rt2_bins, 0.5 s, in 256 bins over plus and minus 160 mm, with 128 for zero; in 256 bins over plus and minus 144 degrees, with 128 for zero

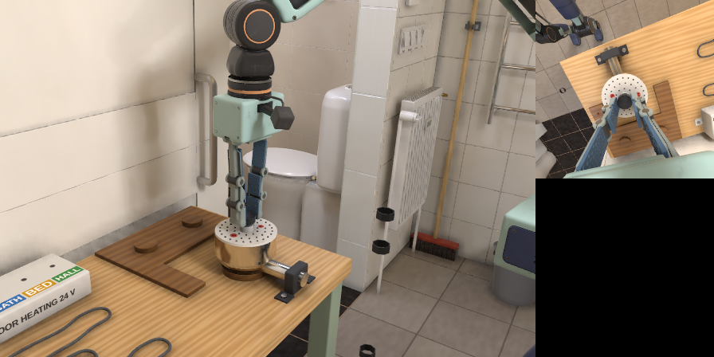R 425 337 109, 0 0 -100, -10 99 0, 27. Camera -114 857 454, 64 -67 -36, -71 -70 4

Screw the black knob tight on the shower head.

0 129 128 129 128 128 77 255
